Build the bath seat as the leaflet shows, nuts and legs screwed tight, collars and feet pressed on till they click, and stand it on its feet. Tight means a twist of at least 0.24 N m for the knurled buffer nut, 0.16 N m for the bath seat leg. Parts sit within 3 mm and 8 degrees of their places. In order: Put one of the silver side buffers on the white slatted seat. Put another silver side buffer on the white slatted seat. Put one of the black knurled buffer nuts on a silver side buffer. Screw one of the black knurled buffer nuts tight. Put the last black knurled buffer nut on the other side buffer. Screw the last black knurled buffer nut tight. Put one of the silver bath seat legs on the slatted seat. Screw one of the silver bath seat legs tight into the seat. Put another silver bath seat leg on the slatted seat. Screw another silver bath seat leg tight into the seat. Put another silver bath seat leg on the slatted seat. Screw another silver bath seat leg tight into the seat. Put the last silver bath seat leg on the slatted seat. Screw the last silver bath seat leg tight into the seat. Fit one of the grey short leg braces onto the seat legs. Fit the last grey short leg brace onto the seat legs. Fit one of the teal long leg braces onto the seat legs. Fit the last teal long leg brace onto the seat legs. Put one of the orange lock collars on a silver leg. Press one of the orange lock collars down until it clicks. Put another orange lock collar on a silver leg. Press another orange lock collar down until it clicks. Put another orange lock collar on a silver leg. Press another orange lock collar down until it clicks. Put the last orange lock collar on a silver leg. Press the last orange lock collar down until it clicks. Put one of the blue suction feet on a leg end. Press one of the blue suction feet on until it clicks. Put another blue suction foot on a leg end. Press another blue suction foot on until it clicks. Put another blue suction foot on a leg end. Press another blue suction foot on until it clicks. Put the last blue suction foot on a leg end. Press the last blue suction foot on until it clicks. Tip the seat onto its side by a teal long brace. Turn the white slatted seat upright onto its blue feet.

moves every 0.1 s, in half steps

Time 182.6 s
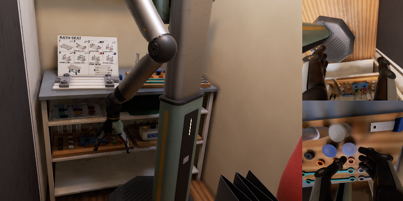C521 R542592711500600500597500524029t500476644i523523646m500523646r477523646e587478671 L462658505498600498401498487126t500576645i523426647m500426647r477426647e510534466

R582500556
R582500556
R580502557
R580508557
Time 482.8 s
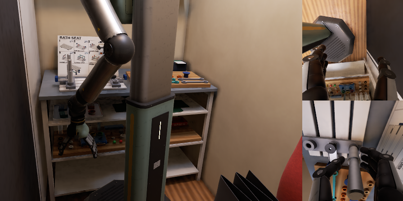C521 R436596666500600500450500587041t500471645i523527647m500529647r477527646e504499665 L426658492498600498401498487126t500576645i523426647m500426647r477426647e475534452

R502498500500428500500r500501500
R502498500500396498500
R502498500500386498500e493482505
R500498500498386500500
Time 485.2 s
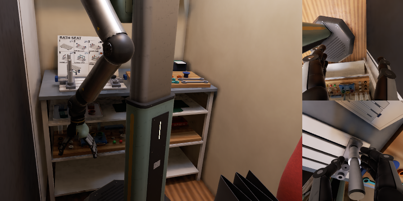C521 R436597666501600500561500579040t500470645i523527647m500528647r477528646e493478668 L426658492498600498401498487126t500576645i523426647m500426647r477426647e474534452

R504498497500386500500
R504498497500410500500
R502496498500458500500
R502498498500490500500
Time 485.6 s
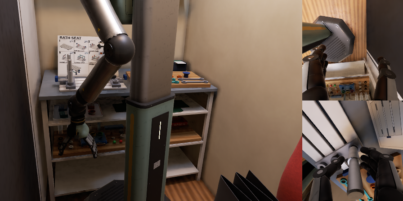C521 R436596666500600500514500599040t500470645i523527647m500528647r477528646e493477668 L426658492498600498401498487126t500576645i523426647m500426647r477426647e475534452

hold
hold
R504498497
R505498495
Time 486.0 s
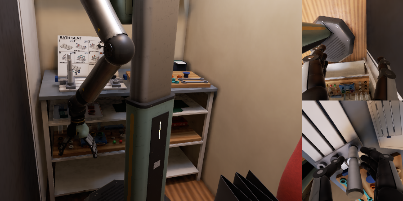C521 R436596666500600500514500599040t500470645i523527647m500528647r477528646e493477668 L426658492498600498401498487126t500576645i523426647m500426647r477426647e475534452

hold
R502498498
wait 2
Rt500504500i500497500m500496500r500497501
Rt500508500i500493500m500493500r500494501
Rt500511500i500490500m500490500r500491500
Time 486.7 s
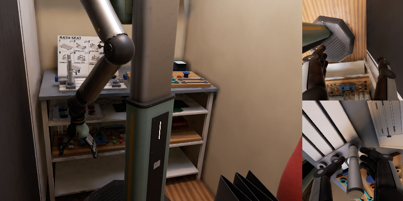C521 R437596666500600500514500599035t500473645i523525647m500526647r477526647e494477668 L426658492498600498401498487126t500576645i523426647m500426647r477426647e475534452

Rt500511500i500489500m500489500r500489500
Rt500501499i500501500m500499499r500500499
Rt500502498i500502499m500498498r500501499
Rt500506496i500502498m500495497r500501498
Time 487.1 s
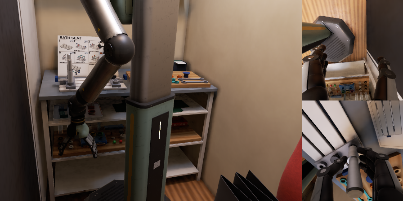C521 R437596666500600500514500599029t500478645i523520646m500524647r477520646e494476668 L426658492498600498401498487126t500576645i523426647m500426647r477426647e475534452

Rt500508497i500499499r500498499
R500498498500526500500t500509497i500496499m500492498r500496499
R500498498500572500500t500508498
R500498500500604500500t500507498m500491498e504516499
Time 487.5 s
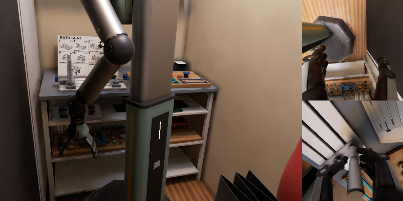C521 R436597665500600500538500592026t500480644i523518645m500524646r477518645e494478668 L426658492498600498401498487126t500576645i523426647m500426647r477426647e475534452

R498498500502614500500i500498500r500498500
R500498502502616500500t500508498m500490498
R500498502502616502500
R502498502502616502500i500499500r500499500
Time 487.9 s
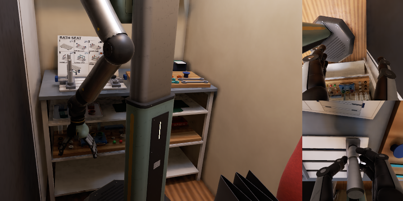C521 R436597666501600500595499531026t500480644i523516645m500524647r477516645e496483668 L426658492498600498401498487126t500576645i523426647m500426647r477426647e474534452

R502498502502616502500t500509497r500499500
R502498502500616500500i500499500
R504498501500614500500r500499500e506514499
R506500501502616500500m500490498
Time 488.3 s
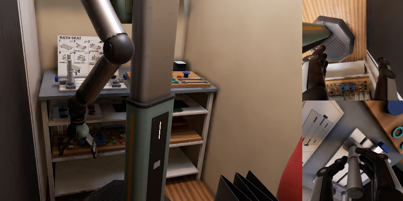C521 R436597667500600500584500446026t500480645i523515645m500524647r477515645e499487668 L426658492499600498401498487126t500576645i523426647m500426647r477426647e475534452

R506498501502612500500
R506498501502616502500
R508500499502614500500
R508500497500614500500e508512497
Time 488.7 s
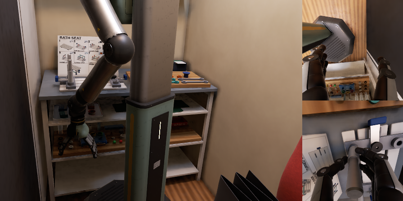C521 R437597667500600500514500401026t500480644i523515645m500524647r477515645e501491667 L426658492499600498401498487126t500576645i523426647m500426647r477426647e475534452

R506498497500616502500
R504498497502614502500
R505500495502614500500
R503500493502616500500
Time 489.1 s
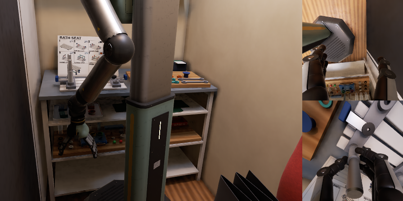C521 R437597667500600500434500425026t500480644i523515645m500524647r477515645e504494666 L426658492498600498401498487126t500576645i523426647m500426647r477426647e474534452

R503498493502616500500
R503498493500612500500e504510497
R501500494500616500500
R501498492502616500500
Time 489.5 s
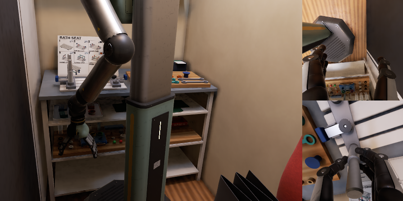C521 R438597667500600500400500503026t500480644i523515645m500524647r477515645e505498666 L426658492498600498401498487126t500576645i523426647m500426647r477426647e474534452

R499498492502616500500e500500500
R499498494502616502500e494498501
R497498494502614500500i500499500m500488497r500499500
R497498494500590500500
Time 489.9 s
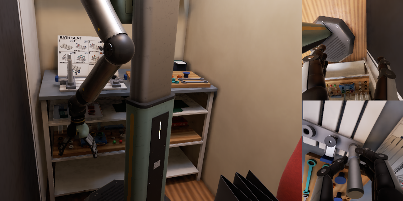C521 R438597666501600500438500578026t500480644i523515645m500524647r477515645e505499665 L426658492498600498401498487126t500576645i523426647m500426647r477426647e475534452

R497498496500544500500
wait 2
Rt500507498m500491498
Rt500502499m500497499
Rt500499500m500501500
